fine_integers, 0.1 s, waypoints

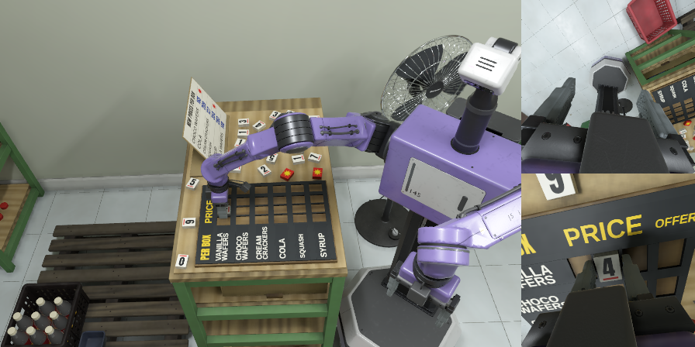R 386 -583 43, 0 0 -100, -76 -65 0, 42. L 500 100 403, 0 0 -100, 0 -100 0, 94. Base. Camera 984 149 1262, -49 -45 -75, -64 77 -5
38584,-58336,4342,-28506,13203,27,4176,50040,9981,40337,31413,-8,2,9400,0,0,0

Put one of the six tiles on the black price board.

38584,-58336,5842,-28494,13244,-13,4276,49990,9925,40320,31411,-8,9,9400,5,0,5
